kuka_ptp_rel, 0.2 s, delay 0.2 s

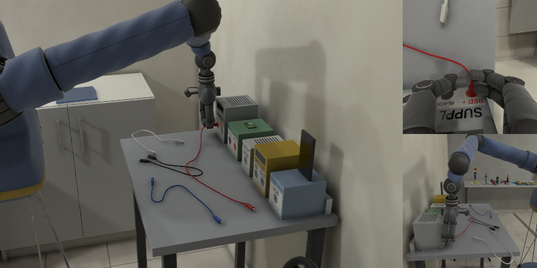R joints 109 3 -115 88 -67 16 99, 786 151 44, 6 0 -100, 24 97 1, 0, tips 0 -11 158, 15 6 160, -15 18 160. Torso joints 574. Camera 181 -1455 778, 31 86 -41, 94 -34 0

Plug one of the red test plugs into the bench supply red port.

PTP_REL {A1 -0.03, A2 -0.01, A3 -0.05, A4 -0.26, A5 -0.01, A6 0.12, A7 -0.23}
GRIP(0.0)
SET_middle({middle_x 0.0, middle_y 0.0, middle_z 1.0})
